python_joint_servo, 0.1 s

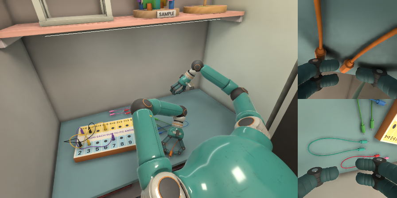R joints 89 76 -23 95 95 -89 -52, 604 -255 172, 34 41 -85, -10 91 40, 22, tips 0 -20 129, 12 19 131, -12 19 131. L joints 142 15 -109 86 136 -96 141, 333 -6 10, -38 57 -73, -61 -75 -27, 22, tips 0 20 129, 12 -19 130, -12 -19 130. Torso joints 299. Base. Camera -77 373 716, 72 -44 -54, -55 -84 -4
right.servo_j([1.550, 1.330, -0.395, 1.664, 1.655, -1.546, -0.905])
right.gripper.move(0.022)
right.move_thumb(0.000, -0.020, 0.129)
right.move_index(0.012, 0.019, 0.131)
right.move_middle(-0.012, 0.019, 0.131)
left.servo_j([2.481, 0.262, -1.902, 1.495, 2.365, -1.678, 2.470])
left.gripper.move(0.022)
left.move_thumb(0.000, 0.020, 0.129)
left.move_index(0.012, -0.019, 0.130)
left.move_middle(-0.012, -0.019, 0.130)
torso.move(0.299)
base.move(0.000, 0.000, 0.000)

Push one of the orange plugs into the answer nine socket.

right.servo_j([1.551, 1.329, -0.395, 1.662, 1.655, -1.546, -0.906])
left.servo_j([2.471, 0.258, -1.905, 1.491, 2.358, -1.672, 2.469])
left.move_middle(-0.012, -0.019, 0.131)
